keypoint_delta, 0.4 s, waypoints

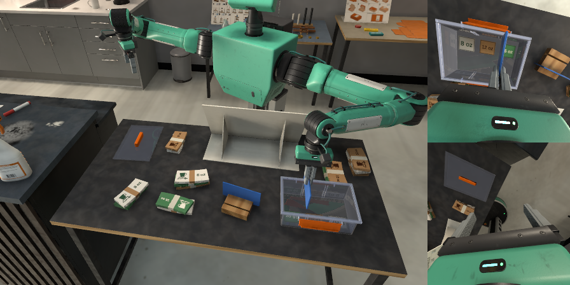R -394 569 1251, -1 100 1, -45 -1 89, 110. L 302 735 673, -3 98 -20, -98 0 18, 3. Base. Camera 893, -2 64 77, 100 2 0

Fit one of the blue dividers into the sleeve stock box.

R500500501501499499501499499 L506510497505500499496500501 B500500500
